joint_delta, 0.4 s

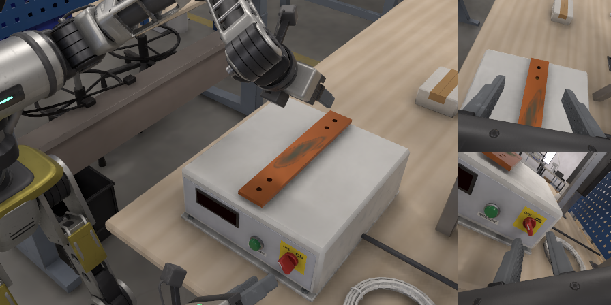R joints 68 9 -66 47 140 -49 48, 607 93 93, 14 98 -15, 68 2 73, 32. L joints 130 33 -124 82 -96 114 120, 496 360 255, 0 74 -67, 100 0 0, 80. Torso joints 424. Camera 849 -278 725, -48 59 -65, 77 63 0

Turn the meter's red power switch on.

R458477547479494508470500 L500500500500500500501500
